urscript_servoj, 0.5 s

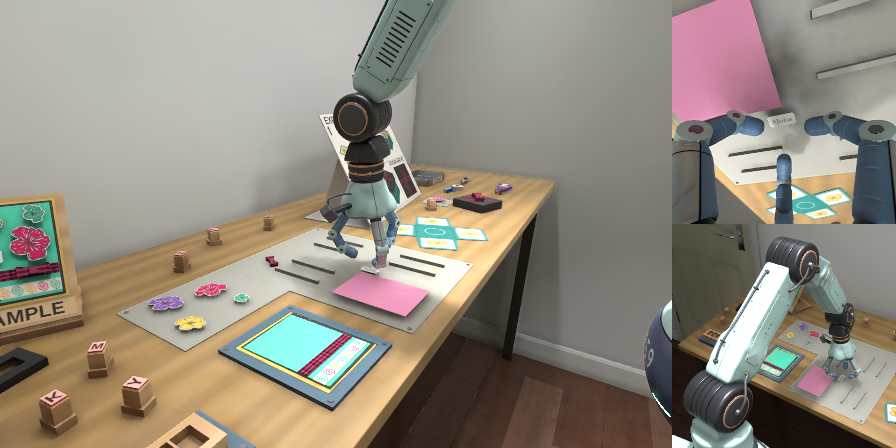R joints 13 41 101 -10 34 49, 463 -148 25, -6 -11 -99, 60 -80 5, 48, tips 0 -32 133, 28 16 132, -27 16 133. Torso joints 286. Base. Camera 247 502 308, 38 -87 -31, -91 -41 2
servoj([0.2322, 0.7195, 1.7564, -0.1779, 0.5868, 0.8482])
rq_move(169)
set_thumb([0.000, -0.032, 0.133])
set_index([0.028, 0.016, 0.132])
set_middle([-0.027, 0.016, 0.133])
set_torso([0.286])
set_base([0.000, 0.000, 0.0000])

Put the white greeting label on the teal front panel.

servoj([0.2828, 0.7274, 1.7325, 0.0798, 0.6276, 0.9005])
rq_move(168)
set_thumb([0.000, -0.032, 0.132])
set_index([0.028, 0.016, 0.133])
set_middle([-0.028, 0.016, 0.133])
